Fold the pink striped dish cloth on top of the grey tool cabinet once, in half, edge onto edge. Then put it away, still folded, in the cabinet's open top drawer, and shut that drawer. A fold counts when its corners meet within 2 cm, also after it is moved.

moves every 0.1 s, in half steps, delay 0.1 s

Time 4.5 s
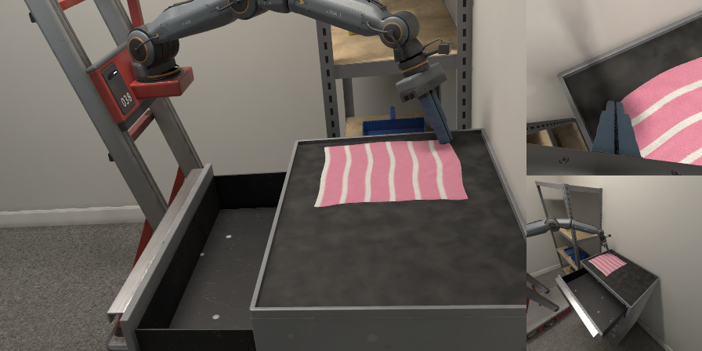C527 R588656576530591472432500427002e482571656

R474490467506516494500
R461480449507524490500
R454470441507528487500
R447468437507532485500
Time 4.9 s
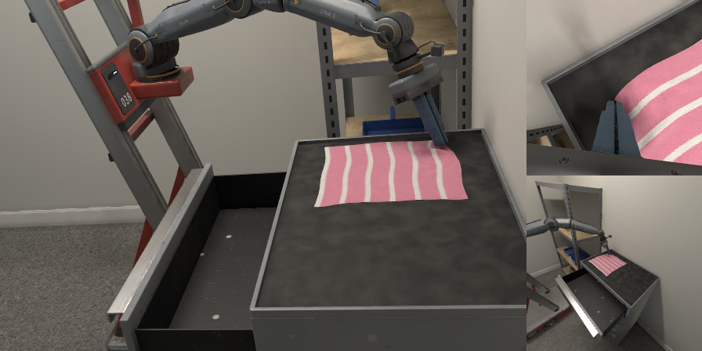C527 R583654570531591472424506435002e479569653

R448468444507534485500
R447464454509534486500
R447462462509532486500
R445460475510532485500
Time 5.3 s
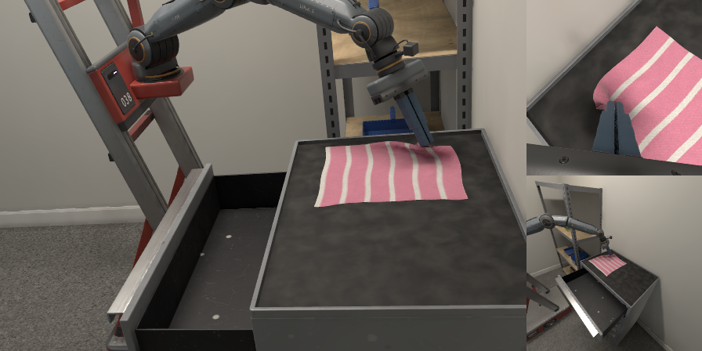C527 R571647558534589469412518457002e471560649

R444460488509534486500
R443456505509534486500
R442458518509532486500
R439460526509532486500
